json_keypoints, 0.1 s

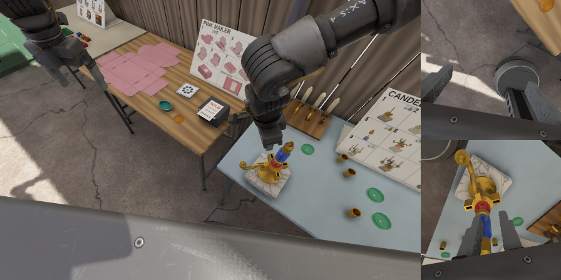R 421 -134 237, 6 -28 -96, 98 21 0, 26. L 474 421 364, 0 0 -100, 0 -100 0, 110. Base. Camera 120 9 686, 54 7 -84, 12 -99 0
{"right": {"points": [413.1, -100.1, 352.3, 398.3, -139.0, 237.4, 442.8, -129.4, 237.5]}, "left": {"points": [474.3, 421.2, 484.2, 474.2, 356.2, 364.2, 474.3, 486.2, 364.2]}, "base": [0.0, 0.0, 0.000]}

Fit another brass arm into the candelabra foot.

{"right": {"points": [441.1, -112.4, 410.5, 424.3, -143.4, 293.6, 468.8, -133.8, 293.5]}, "left": {"points": [474.0, 421.1, 484.4, 474.0, 356.1, 364.4, 474.0, 486.1, 364.4]}}
